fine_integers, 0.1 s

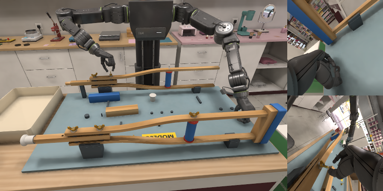R 398 -251 191, 30 12 -95, -3 99 11, 10, tips 13 24 104, 13 55 105, 6 36 62, -8 34 55, -18 33 50. L 658 386 10, 0 0 -100, -96 -26 0, 8, tips 15 -24 91, 15 -52 92, 5 -37 55, -9 -34 50, -18 -34 45. Base. Camera 1207 -118 551, -83 5 -55, 7 100 -1
39807,-25121,19066,-149,28350,1671,950,1303,2354,10417,1314,5487,10527,556,3641,6249,-828,3407,5519,-1803,3302,4972,65843,38609,1007,24962,-19049,36,820,1494,-2360,9089,1507,-5198,9176,525,-3683,5489,-852,-3403,4984,-1762,-3393,4505,0,0,0

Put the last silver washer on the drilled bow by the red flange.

39835,-25113,19059,-148,28353,1671,1022,1307,2396,10467,1315,5522,10575,550,3655,6187,-832,3410,5478,-1751,3312,4901,65913,38587,1910,24964,-19048,37,0,1514,-2718,8918,1586,-4688,8958,525,-3784,5389,-852,-3503,4884,-1695,-3418,4465,1,2,2
